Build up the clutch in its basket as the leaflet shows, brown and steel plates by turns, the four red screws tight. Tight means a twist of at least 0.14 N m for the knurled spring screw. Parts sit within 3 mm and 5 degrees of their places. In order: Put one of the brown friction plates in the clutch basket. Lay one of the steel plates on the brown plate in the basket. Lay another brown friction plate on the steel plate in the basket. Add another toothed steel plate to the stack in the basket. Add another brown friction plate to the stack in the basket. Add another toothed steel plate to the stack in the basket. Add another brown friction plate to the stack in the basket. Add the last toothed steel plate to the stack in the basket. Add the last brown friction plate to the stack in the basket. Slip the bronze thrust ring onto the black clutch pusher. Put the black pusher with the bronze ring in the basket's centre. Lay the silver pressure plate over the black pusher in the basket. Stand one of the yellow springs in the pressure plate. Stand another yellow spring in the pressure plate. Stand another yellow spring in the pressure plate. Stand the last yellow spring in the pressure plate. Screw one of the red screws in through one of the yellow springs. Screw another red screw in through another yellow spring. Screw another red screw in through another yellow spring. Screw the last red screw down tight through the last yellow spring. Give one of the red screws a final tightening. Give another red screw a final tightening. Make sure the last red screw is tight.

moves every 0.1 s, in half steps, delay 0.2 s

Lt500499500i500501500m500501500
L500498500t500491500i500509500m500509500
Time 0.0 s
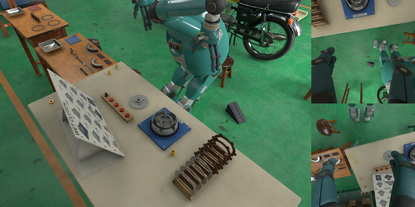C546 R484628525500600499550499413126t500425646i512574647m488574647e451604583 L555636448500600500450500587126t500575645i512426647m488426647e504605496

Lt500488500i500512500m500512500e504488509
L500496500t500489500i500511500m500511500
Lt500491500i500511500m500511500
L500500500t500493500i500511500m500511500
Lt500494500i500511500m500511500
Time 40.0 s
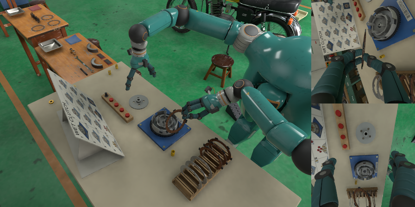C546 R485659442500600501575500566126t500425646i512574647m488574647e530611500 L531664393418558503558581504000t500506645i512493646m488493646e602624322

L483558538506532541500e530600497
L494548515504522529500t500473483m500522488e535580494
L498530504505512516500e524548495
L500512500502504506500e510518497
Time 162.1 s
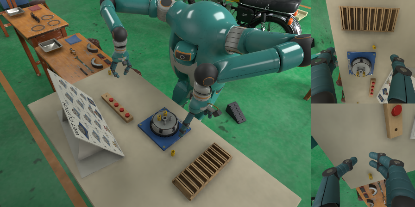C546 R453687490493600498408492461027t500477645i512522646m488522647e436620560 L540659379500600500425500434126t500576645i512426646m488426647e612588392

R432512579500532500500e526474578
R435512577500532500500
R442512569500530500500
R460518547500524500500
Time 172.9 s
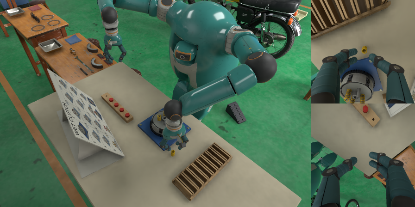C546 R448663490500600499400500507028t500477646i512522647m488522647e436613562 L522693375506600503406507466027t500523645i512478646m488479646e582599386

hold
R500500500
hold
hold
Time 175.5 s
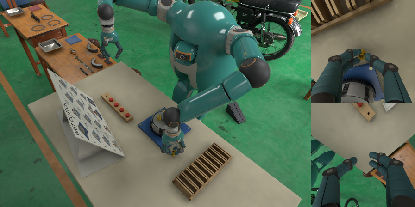C546 R445662494500600500400500507028t500477646i512522647m488522647e438612568 L521702374506600502406507465007t500511645i512488647m488487646e579604385

L498462501500482500500i500507498
L497440510500466500500t500491497i500507498m500507498
L494426522499452498500e510454513
L488426541499440498500t500490496i500507497e508448517
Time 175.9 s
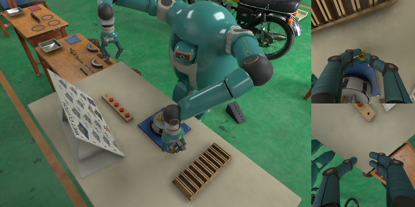C546 R445662494500600500400500507028t500477646i512522647m488522647e438612568 L521697375506600503410507457007t500511645i512488646m488487646e580602385

L481436562500432500500m500508497e503452518
L478448577500428500500i500508496m500509496e496456518
Re500496500 L475452584500428500500t500489495i500509496m500510496e488456521
L479460581500430500500t500488494
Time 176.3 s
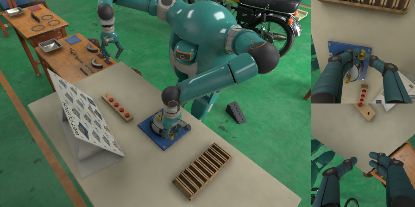C546 R445662494500600500400500507028t500477646i512522647m488522647e438612568 L518682385504600506438507422007t500511645i512488646m488487646e582592388

R500496500500500500500 L479462571498436501500
L487488550500450500500
L494504525500466500500
L498510507503482500500
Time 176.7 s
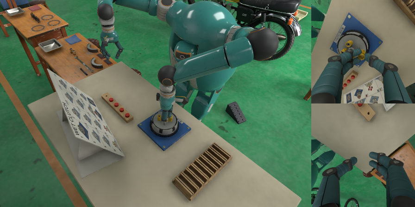C546 R445662494500600500400500507028t500477646i512522647m488522647e438611568 L513674402501600506481506402006t500511645i512488646m488487646e579583393

hold
hold
hold
hold
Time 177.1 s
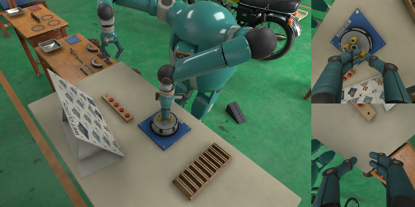C546 R445662494500600500400500507028t500477646i512522647m488522647e438611568 L512675403500600508493508401006t500511645i512488646m488487646e578583393

L498514504500500497500
L498526507499500496500
L498528507
L498524504502500499500
L500524503
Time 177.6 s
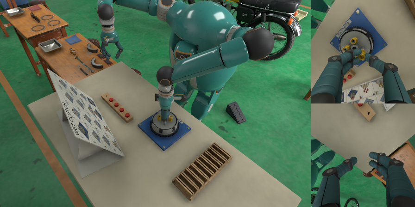C546 R445662494500600500400500507028t500477646i512522647m488522647e438611568 L512678404502600507493508401006t500511645i512488646m488487646e575584393

L500526500
L500528500
L500528500
L500518500
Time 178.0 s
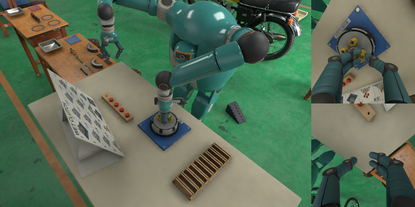C546 R445662494500600500400500507028t500477646i512522647m488522647e438611568 L512683405503600508493508401006t500511645i512488646m488487646e573586393

hold
hold
R504506485500484500500t500501500i500499500m500499500 L498500501t500491496i500507497m500507497
R509512468500464500500t500505499i500496499m500496499 L498498501t500497499i500502499m500503499
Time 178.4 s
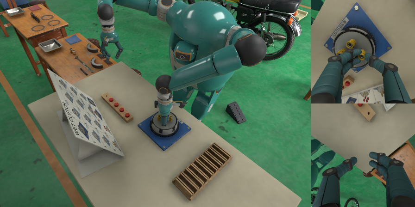C546 R445662494500600500400500507028t500477646i512522647m488522647e438611568 L512687404503600508493508401006t500511645i512488646m488488646e572588392

R514520452498442501500t500503500i500497500m500497500 Lt500501500i500499500m500499500
R519526438498426501500t500505499i500495499m500496499 L498496501t500502500i500498500m500498500
R524530429498414501500t500499500i500499500m500499500 L498494501t500503500i500497500m500496500
R523530425498410501500t500499500e496522425 L500490500t500503500i500496500m500495500
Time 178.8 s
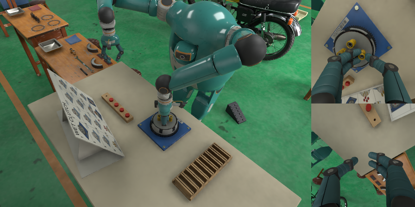C546 R447664488500600500402500482022t500480645i512520647m488520646e436614562 L512687405503600508493508401008t500512645i512488646m488487646e572588392

R523530425498408501500 L500484500t500510499i500491500m500493500
R525528424497408502500 L503476498499502498500t500508500i500493500
R525532424496408501500 L513474488497512500500m500496500
R525530424496406501500 L526470475498522501500
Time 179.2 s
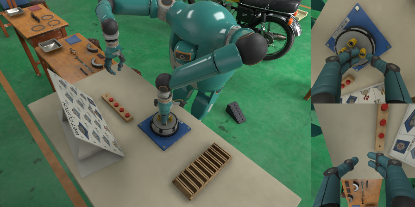C546 R452670472499600499433498426021t500480645i512518646m488519646e436619545 L512685405503600508493508401017t500517645i512483646m488482646e573587393

R525530424497406500500 L544462459500536503500e562488493
R525530424497408500500 L558452447498546504500
R523532425497408500500e524514432 L566446441495552504500
R523530425497408500500 L567444439495554504500
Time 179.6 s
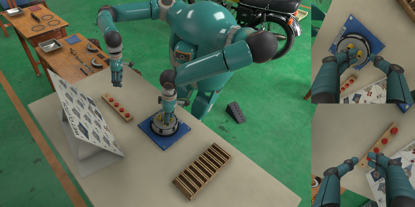C546 R457677456501600496495496400021t500480645i512518646m488519646e438625530 L517678400503600506477507403027t500523645i512478646m488478646e581584392

R523530425497406500500 L566444441497554502500
R523532425496408498500 L562450443496552501500
R522528426496412498500 L550456453496542501500
R519526436497418500500 L535470466497530500500
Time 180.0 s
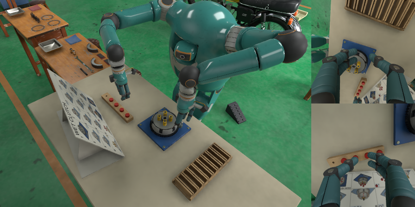C546 R462684440504600497559495419021t500480645i512518646m488519646e444629514 L532666387501600502442502419028t500523645i512478646m488478646e601584391

R513526458497436500500 L517484482500516500500
R506524481497456500500
R501516494498476501500 L500500500
hold
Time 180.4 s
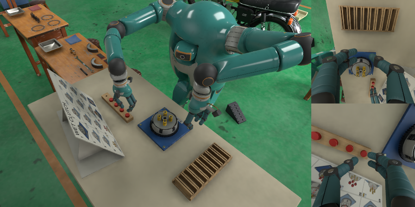C546 R467689426507600498593493465021t500480645i512518646m488519646e453632501 L540659379500600500424500434028t500523645i512478646m488478646e612586392

R500500500500500500500
R500500500
hold
hold
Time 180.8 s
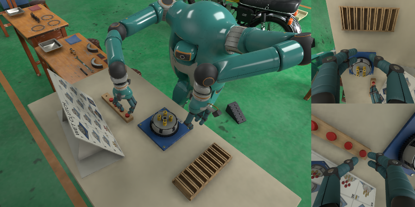C546 R467692426507600498597493475021t500480645i512518646m488519646e454633501 L540659379500600500424500435028t500523645i512478646m488478646e612586392

R502512499
R503526500
R503534500
R500534500e501510502
R500530500
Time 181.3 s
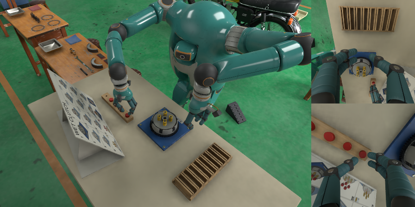C546 R467694425507600498596493474021t500480645i512518646m488519646e454634500 L540659379500600500424500434028t500523645i512478646m488478646e612586392

R500522500
hold
R500506500
hold
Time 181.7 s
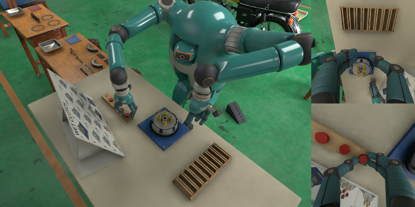C546 R467700425507600498596493474021t500480645i512518646m488519646e455637500 L540659379500600500424500434028t500523645i512478646m488478646e612587392

hold
Rt500503501i500495500m500496500
hold
Rt500504500i500495500m500495500
Rt500505500i500495500m500495500
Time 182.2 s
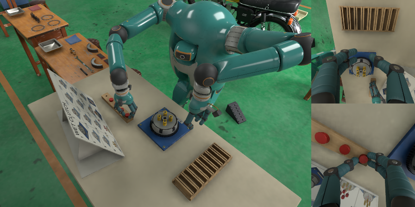C546 R467700425506600498596494474019t500481645i512517647m488517646e455637500 L540659379500600500424500434028t500523645i512478646m488478646e612587392

Rt500501500i500499500m500495500
Rm500495500
Rt500504498i500496498m500498499
Rt500513495i500489496m500493496
Rt500521491i500484494m500487494
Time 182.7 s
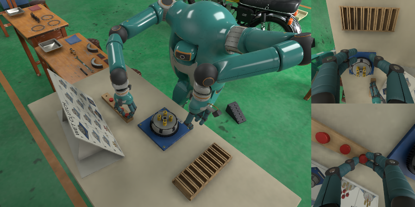C546 R467700425506600498596494474014t500482646i512514647m488513647e455637500 L540659379500600500424500434028t500523645i512478646m488478646e612587392

R503506500t500522490i500484493m500485493
R503504500m500486494
R503500500t500520491i500484493
R503488500499496498500
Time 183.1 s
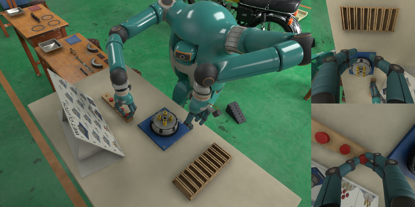C546 R467700425506600498596494474010t500485645i512512646m488511646e455637500 L540659379500600500424500434028t500523645i512478646m488478646e612587392

R500466500499488498500
R515446496500470500500
R544436489500444500500
R572438483502424499500
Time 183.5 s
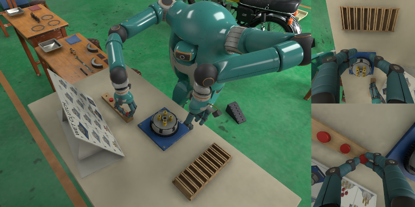C546 R467697425507600498597493478010t500485644i512512646m488511646e454635501 L540659379500600500424500434028t500523645i512478646m488478646e612587392

R588442481502412499500
R597448482502406499500
R598448481500404500500e550464453
R600450480500404500500e557462452
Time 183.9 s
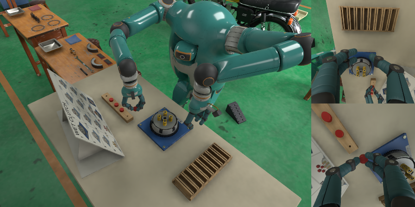C546 R481684423507600502595493529010t500485644i512512646m488511646e459629494 L540659379500600500424500434028t500523645i512478646m488478646e612587392

R600450480500404500500e562464453
R590464483502406499500e562476459
R574486485502408499500e554488469
R550512490500420497500
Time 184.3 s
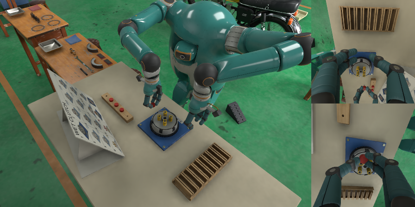C546 R502673419503600506553493584010t500485644i512512646m488511646e471621484 L540659379500600500424500434028t500523645i512478646m488478646e612587392

R524528495499440498500
R507530500499464498500
hold
R500504500500496500500
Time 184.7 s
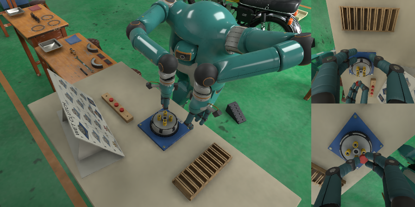C546 R513674417500600507498493600010t500485644i512512646m488511646e480621479 L540659379500600500424500434028t500523645i512478646m488478646e612586392

hold
hold
hold
R501512504
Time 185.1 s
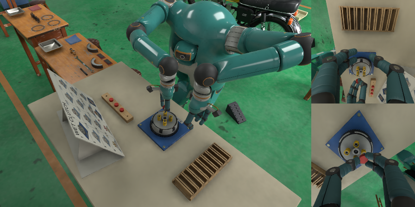C546 R514676417500600507491493599010t500485644i512512646m488511646e480622479 L540659379500600500424500434028t500523645i512478646m488478646e612586392

R503524508
R503524508498500501500
R502518503
R501514502
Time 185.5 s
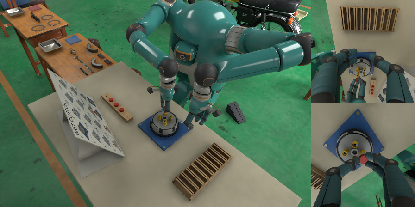C546 R514679418500600507491493599010t500485644i512512646m488511646e479624479 L540659379500600500424500434028t500523645i512478646m488478646e612587392

R500512500
R500510500
R500510500
hold
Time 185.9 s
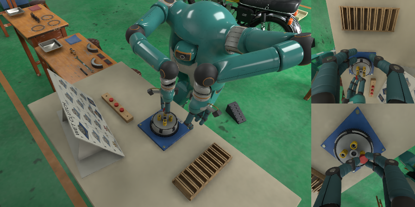C546 R514682418499600506491494599010t500485644i512512646m488511646e478626480 L540659379500600500424500434028t500523645i512478646m488478646e612587392

hold
hold
R499504498499550498500
R497504500499598498500e491504504
R497504500500618500500
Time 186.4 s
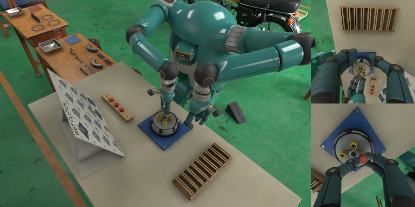C546 R514683418499600506491494599010t500485644i512513646m488512646e478626480 L540659379500600500424500434028t500523645i512478646m488478646e612586392

R497504500500622500500
R496504501500622500500
R497504502500620500500e483504510
R497504502500622500500
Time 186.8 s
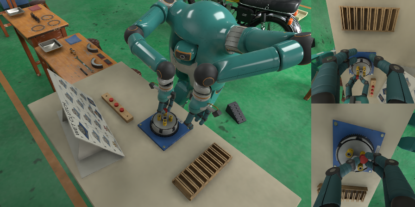C546 R514683418504600504564494577010t500485644i512513646m488512646e476628481 L540659379500600500424500434028t500523645i512478646m488478646e611586392

R498504504500622500500
R498504504501622502500e486504508
R498504504501622502500
R501504504500622500500
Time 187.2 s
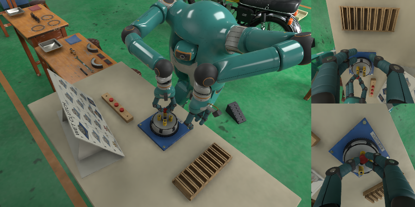C546 R513683418507600499600493499010t500485644i512512646m488512646e473629484 L540659379500600500424500434028t500523645i512478646m488478646e612586392

R501504504500622500500e494502505
R501504504500620500500
R502504503500620500500
R502504503500622500500
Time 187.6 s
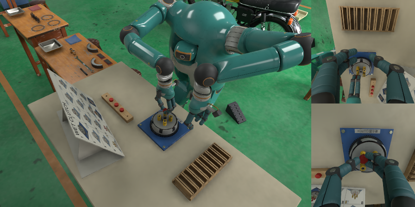C546 R513683419504600495562493422010t500485644i512513646m488512646e471629485 L540659379500600500424500434028t500523645i512478646m488478646e612587392

R502504503501622502500e510500493
R504504502501622502500
R504504502500620500500t500518492m500485493
R504504502500620500500
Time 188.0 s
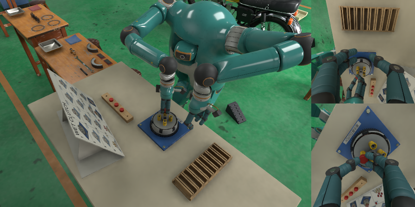C546 R514683419499600493480493402010t500485644i512513646m488512646e472629484 L540659379500600500424500434028t500523645i512478646m488478646e612587392

R503504500500622500500e518504491
R504504499500622500500
R504504499500620500500
R503504498500620500500e516508491
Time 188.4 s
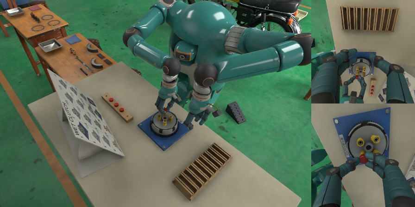C546 R514683419494600497412493454010t500485644i512513646m488512646e475630482 L540659379500600500424500434028t500523645i512478646m488478646e612587392

R503504498500614500500
R502504499500572500500
R503502500502528499500
hold
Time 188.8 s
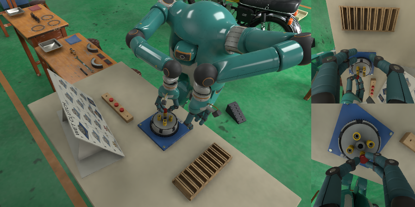C546 R514683419494600502407494537010t500485645i512513646m488512646e478632480 L540659379500600500424500434028t500523645i512478646m488478646e611587392

R503504500500500500500
hold
Rt500514494i500487495m500488495
R503502500t500505499i500496499m500496499
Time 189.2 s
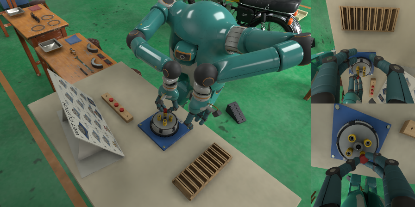C546 R514683419494600503413494548010t500485645i512513646m488512646e479632480 L540659379500600500424500434028t500523645i512478646m488478646e612587392

Rt500499500i500501500m500501500
Rt500498500i500502500m500502500
Rt500497500i500503500m500503500
Rt500497500
Ri500502500m500502500
Rt500500499
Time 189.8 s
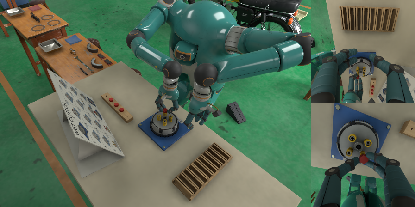C546 R514683419494600503413494548015t500483645i512516647m488514646e479632480 L540659379500600500424500434028t500523645i512478646m488478646e612587392

Rt500501500
Rt500501500i500500499
R500500500500492500500
R498500501500452497500
R500498503500408497500
R498500504500384497500e483490508
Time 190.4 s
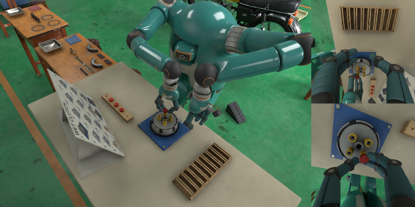C546 R515683419494600503411494546018t500482645i512518646m488516646e479632480 L540659379500600500424500434028t500523645i512478646m488478646e612587392

R497500502500380497500t500499500i500501500m500502500
R498500501502380496500
R498500501502380496500m500502500
R498500501502380496500t500499500m500502500
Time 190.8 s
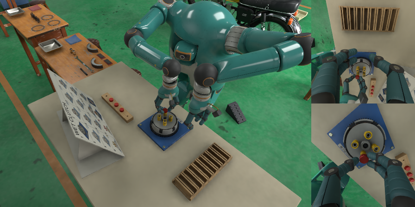C546 R514683419495600499404495472018t500482645i512518646m488516646e476631482 L540659379500600500424500434028t500523645i512478646m488478646e612587392

R497500500503382498500e494490505
R497500500503382498500t500499501i500501501
R497500500502380499500
R499502498503380500500
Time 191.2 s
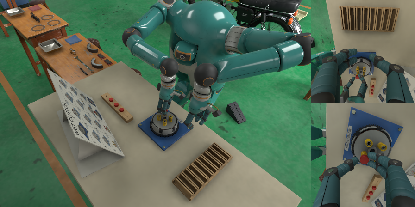C546 R514683419499600498461498408021t500481645i512519646m488519646e474630483 L540659379500600500424500434028t500523645i512478646m488478646e612587392

R499500498503380500500
R500500500503380500500e503490498
R499500498503380500500
R499500498500380500500
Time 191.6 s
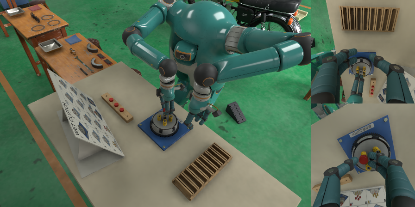C546 R514683419500600499546499411022t500480646i512520647m488519646e474629482 L540659379500600500424500434028t500523645i512478646m488478646e612586392

R500502500500380500500
R499500498500380500500
R499500498502380499500e500492500
R500500500502380499500
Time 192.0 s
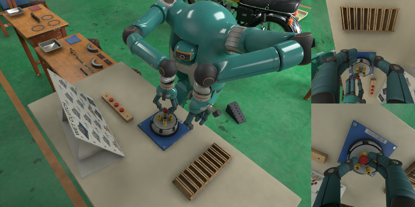C546 R514683419500600500598500480022t500480646i512520647m488519646e474628482 L540659379500600500424500434028t500523645i512478646m488478646e612586392

R500500500500380500500
R502500499500382500500
R502500499500382500500
R502500499502380499500e500492500
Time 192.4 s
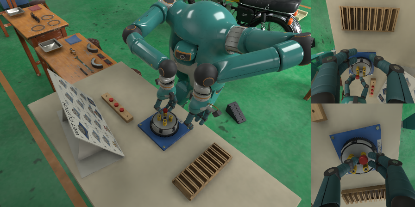C546 R513683419500600500578500563022t500480646i512520647m488519646e474627482 L540659379500600500424500434028t500523645i512478646m488478646e612586392

R502500499502388499500
R500500500500428500500
R500500500
hold
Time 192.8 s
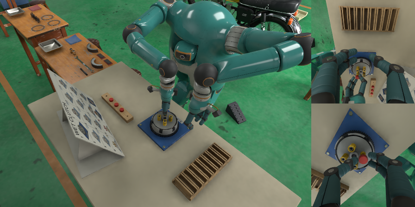C546 R514683418500600500503500600022t500480646i512520647m488519646e475626482 L540659379500600500424500434028t500523645i512478646m488478646e612587392

hold
R500500500t500505500i500495500m500497501
Rt500506500i500494500m500496501
Rt500506500i500494500m500495500
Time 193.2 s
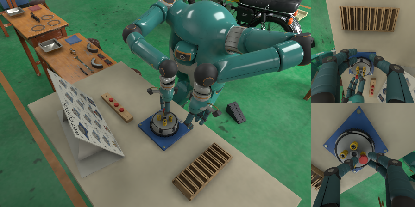C546 R514683418500600500492500600022t500480646i512520647m488519646e475626482 L540659379500600500424500434028t500523645i512478646m488478646e612587392

Rt500500499i500494500m500494500
Rt500500499i500494499m500494499
Rt500503499i500498499m500499499
Rt500512496i500494497m500495497
Rt500520492i500489495m500490495
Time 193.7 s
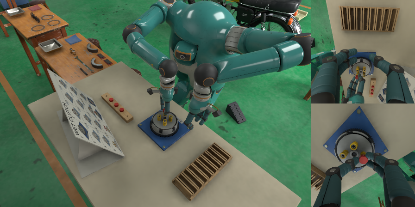C546 R514683419500600500492500600014t500482646i512513647m488513647e475626482 L540659379500600500424500434028t500523645i512478646m488478646e612587392

R500500500500508500500t500524489i500484493m500485494
R498500501500548500500i500484493m500485494
R500500503500592500500
R500500503500616500500i500484493m500485494e498500501
R500498503500620500500
